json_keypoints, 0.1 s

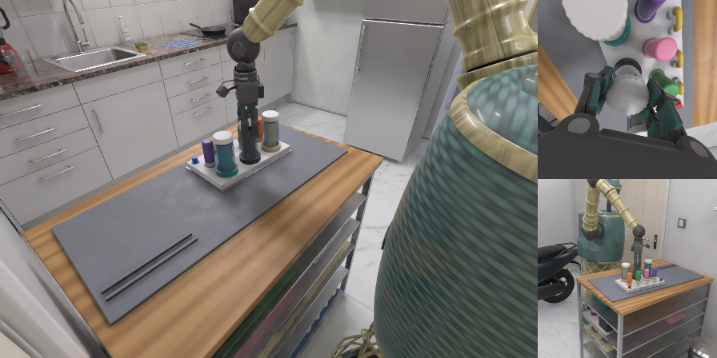R 683 -213 149, 1 1 -100, 74 -68 0, 54. Base. Camera 168 403 546, 47 -65 -60, -82 -57 -2
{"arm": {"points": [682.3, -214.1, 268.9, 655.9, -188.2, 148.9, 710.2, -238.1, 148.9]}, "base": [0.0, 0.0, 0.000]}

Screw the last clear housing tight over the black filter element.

{"arm": {"points": [683.2, -213.3, 269.9, 659.5, -190.4, 149.8, 707.8, -235.4, 149.9]}}
